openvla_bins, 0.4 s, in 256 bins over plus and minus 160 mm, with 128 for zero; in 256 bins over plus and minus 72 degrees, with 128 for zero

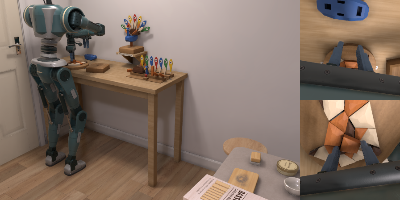R -674 -356 2542, -1 93 36, 2 36 -93, 49. L -583 -487 2668, 0 93 36, 76 24 -61, 31. Base. Camera 643, 0 -93 -36

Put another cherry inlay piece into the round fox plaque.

128 130 129 128 136 131 108 128 128 128 128 128 128 72 128 128 128
